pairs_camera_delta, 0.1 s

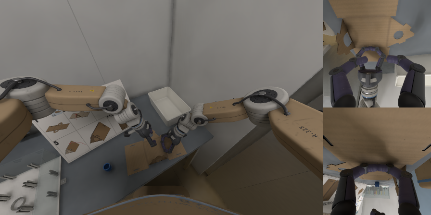R 4 229 616, -53 70 47, 34 69 -64, 0, tips 0 -5 128, 0 5 128. L -42 156 562, 36 58 73, -33 -66 68, 40, tips 0 29 130, 0 -28 131. Base. Camera 607, 0 -69 -73

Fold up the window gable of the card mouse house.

R: position x=+1 y=+5 z=+4 rotation rx=-0.1 ry=+0.1 rz=+0.0 thumb thumb_x=+0 thumb_y=+12 thumb_z=-7 index index_x=+0 index_y=-19 index_z=-12 | L: position x=-16 y=-22 z=+43 rotation rx=-1.1 ry=+0.4 rz=-0.3 grip=+1 thumb thumb_x=+0 thumb_y=+0 thumb_z=+0 index index_x=+0 index_y=+0 index_z=+0 | base forward=+0 left=+0 turn_left=+0.0
